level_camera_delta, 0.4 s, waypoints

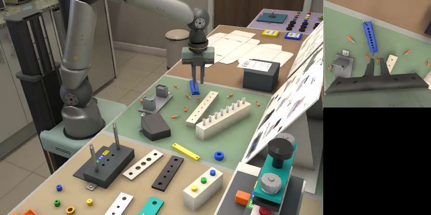R 102 554 1046, 1 100 0, 99 -1 -11, 16. Camera 623, -3 54 84, 100 6 0

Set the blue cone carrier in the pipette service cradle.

R492479560500485500529
